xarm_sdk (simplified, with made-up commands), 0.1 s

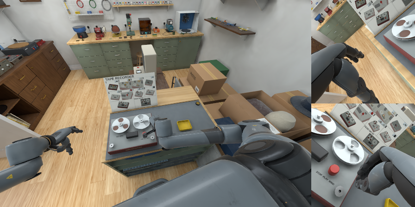R 433 -124 143, 0 0 -100, 100 -5 0, 8, tips 18 32 124, 25 59 126, 6 56 124, -14 43 56. L 480 318 189, 0 0 -100, -98 20 0, 96, tips 17 13 122, 29 -106 123, 6 -107 125, -18 -107 121. Base. Head -19 49. Camera 124 -27 754, 62 -22 -75, -33 -94 0
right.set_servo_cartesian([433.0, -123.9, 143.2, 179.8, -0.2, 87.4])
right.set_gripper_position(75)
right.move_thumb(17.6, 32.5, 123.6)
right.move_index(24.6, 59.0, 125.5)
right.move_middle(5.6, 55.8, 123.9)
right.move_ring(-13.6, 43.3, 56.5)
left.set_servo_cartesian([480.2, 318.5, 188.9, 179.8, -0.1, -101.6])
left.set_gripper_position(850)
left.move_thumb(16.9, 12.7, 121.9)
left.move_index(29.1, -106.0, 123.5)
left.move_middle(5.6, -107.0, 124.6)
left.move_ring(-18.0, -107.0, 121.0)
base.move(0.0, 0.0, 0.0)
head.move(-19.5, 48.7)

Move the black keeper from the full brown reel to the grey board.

right.set_servo_cartesian([412.9, -153.9, 106.1, 180.0, -0.1, 87.4])
right.set_gripper_position(0)
right.move_thumb(18.6, 41.5, 121.6)
right.move_index(23.6, 50.0, 122.5)
right.move_middle(5.6, 54.8, 123.9)
right.move_ring(-13.5, 43.4, 56.5)
left.set_servo_cartesian([480.4, 318.9, 188.7, 179.8, -0.1, -101.6])
left.move_thumb(16.8, 12.6, 122.0)
left.move_middle(5.6, -106.9, 124.6)
